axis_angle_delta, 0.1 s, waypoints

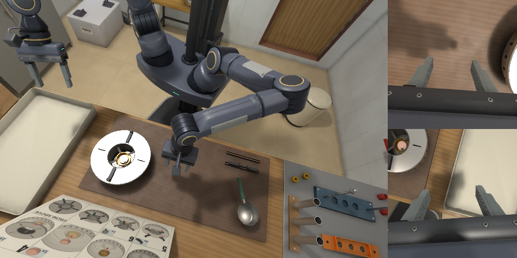R 540 -177 254, 33 26 -91, 61 -79 0, 75. L 496 283 99, 15 5 -99, 31 -95 0, 62. Base. Camera 687 372 759, -47 -16 -87, -53 84 13

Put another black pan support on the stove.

right position: 0.0 -0.1 0.0
left position: -3.4 4.3 -0.7; rotation: 0.39 -0.92 0.03 2.0
base: 0.0 0.0 0.0
